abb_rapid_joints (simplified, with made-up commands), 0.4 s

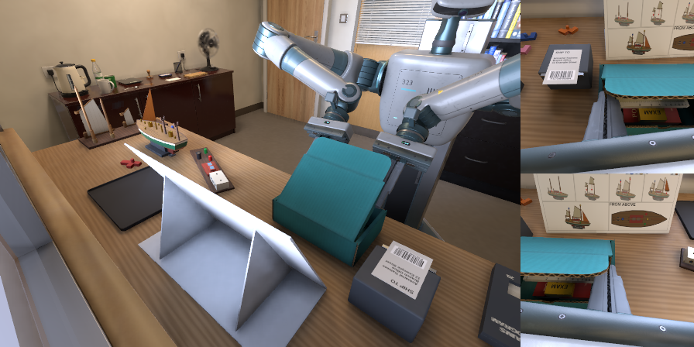R joints 114 32 -118 132 -136 78 118, 640 -132 112, 77 -1 -64, -9 -99 -9, 2. L joints 122 18 -126 128 48 -71 130, 639 71 110, 77 -1 -64, 8 -99 10, 2. Torso joints 517. Base. Camera 1184 205 492, -63 -58 -52, -67 74 -1
T_ROB_R: MoveAbsJ [114.1,31.8,-117.9,131.5,-135.6,77.8,118.1], v10, fine, tool0;
T_ROB_R: g_MoveTo 1.9;
T_ROB_L: MoveAbsJ [122.0,18.1,-126.4,127.9,48.1,-70.9,130.1], v10, fine, tool0;
T_ROB_L: g_MoveTo 1.9;
Set_torso [516.6];
Set_base [0.0,0.0,0.0];

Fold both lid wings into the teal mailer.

T_ROB_R: MoveAbsJ [114.1,31.8,-117.9,131.4,-135.3,77.4,117.8], v10, fine, tool0;
T_ROB_R: g_MoveTo 0.5;
T_ROB_L: MoveAbsJ [122.1,17.8,-126.4,127.5,48.8,-70.9,129.7], v10, fine, tool0;
T_ROB_L: g_MoveTo 26.0;
Set_base [-0.1,0.1,0.0];
